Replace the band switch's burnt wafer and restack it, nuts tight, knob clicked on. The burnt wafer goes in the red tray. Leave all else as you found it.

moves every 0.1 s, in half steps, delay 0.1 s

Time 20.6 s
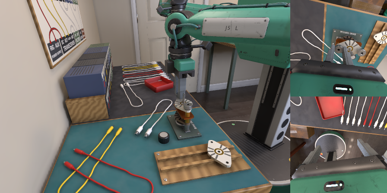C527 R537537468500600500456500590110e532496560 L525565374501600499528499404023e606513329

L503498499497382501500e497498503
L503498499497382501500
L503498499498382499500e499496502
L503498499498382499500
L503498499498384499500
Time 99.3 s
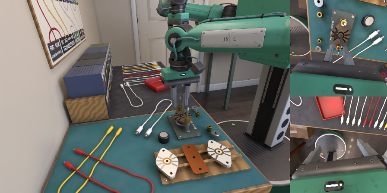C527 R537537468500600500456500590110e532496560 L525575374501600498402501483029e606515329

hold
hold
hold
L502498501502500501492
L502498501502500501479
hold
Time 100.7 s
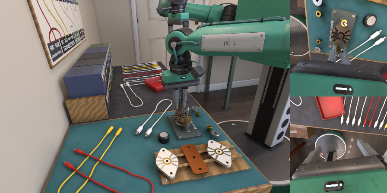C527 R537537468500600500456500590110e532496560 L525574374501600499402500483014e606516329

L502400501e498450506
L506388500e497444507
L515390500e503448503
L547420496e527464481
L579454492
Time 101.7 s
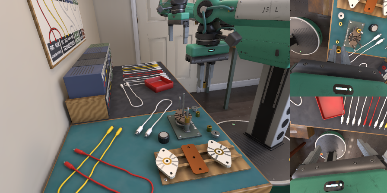C527 R537537468500600500456500590110e532496560 L543559372500600499402500483014e619507319

L504608500e496552500
L504602500e497550501
L503590499e497544503
L503564499
L502534501
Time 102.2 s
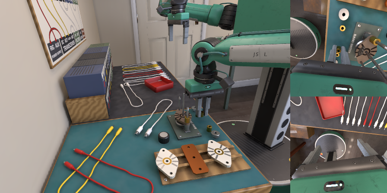C527 R537537468500600500456500590110e532496560 L544585371501600499402501483014e619519319

L502512501
hold
hold
L502500501500500500511
hold
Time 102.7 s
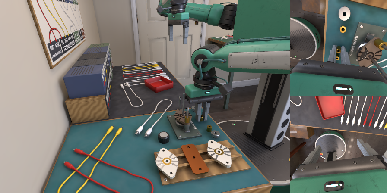C527 R537537468500600500456500590110e532496560 L544588372501600499402500483016e619521319

hold
hold
L503486499
L503470499
L500442500
L501416503
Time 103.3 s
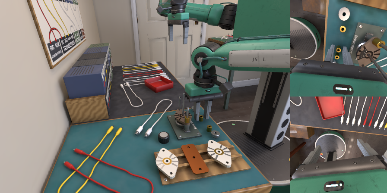C527 R537537468500600500456500590110e532496560 L544586371501600499402500483025e619520319

L499394502e497446503
L502392501
L492392492
L479404478
L459430459498500499503
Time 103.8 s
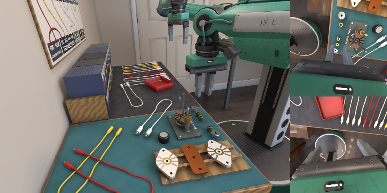C527 R537537468500600500456500590110e532496560 L543561371500600499402500483025e619508319

L441466438
L440510436500500500500e476506516
L451552447e480524511
L471584466e487540505
L490600483e490550502
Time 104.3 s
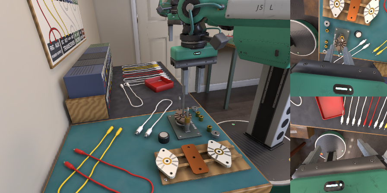C527 R537537468500600500456500590110e532496560 L530556358501600499402501483028e615507322

L500592496e498546499
L503572499e498538499
L502540501e497520501
hold
L503502499
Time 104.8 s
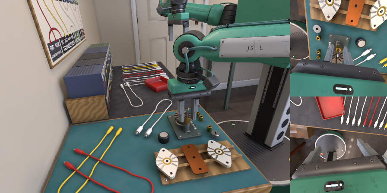C527 R537537468500600500456500590110e532496560 L528577356501600499402501483028e614516322

hold
hold
L503498503500500500493
L503498503500500500479
hold
hold
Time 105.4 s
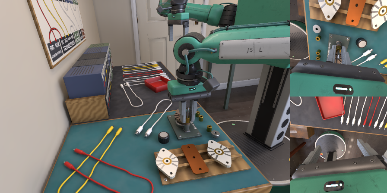C527 R537537468500600500456500590110e532496560 L528577356501600499401501483014e614516322

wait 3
L502492501
L502476501
L502454501
L502424501
L502400501
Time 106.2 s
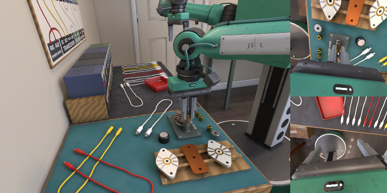C527 R537537468500600500456500590110e532496560 L528573356501600499402501483014e614514322

L505390504e497446507
L514394508
L543418521
L573454533
L579506534
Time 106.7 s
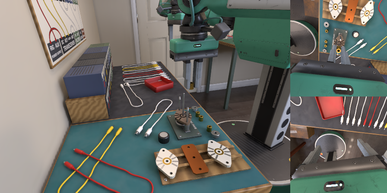C527 R537537468500600500456500590110e532496560 L532548358500600499402500483014e616503322

L568552529
L543590516e518538484
L517606505
L504610500
L503608499
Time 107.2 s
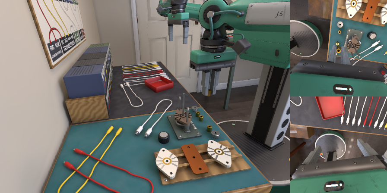C527 R537537468500600500456500590110e532496560 L545562364501600499402501483014e624509316

L503600499
L503590499e494540504
L502564501
L502536501
L502512501
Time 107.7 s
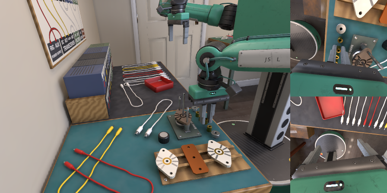C527 R537537468500600500456500590110e532496560 L545586364501600499401501483014e623520316

L503502499
hold
hold
R500480494501510498500 L503500499500500500512
R501462483502522496495
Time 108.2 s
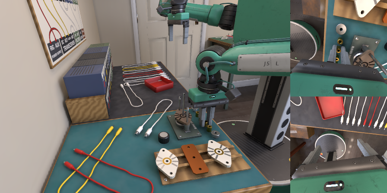C527 R537537468500600500456500590110e532496560 L545588364501600499401500483016e623521316

R498462447501536492500
R496476412502544490492
R492488390500548489500e468474395
R494494387499546491500e476476398 L503496499
R494496387499546491500e480480398 L504476502
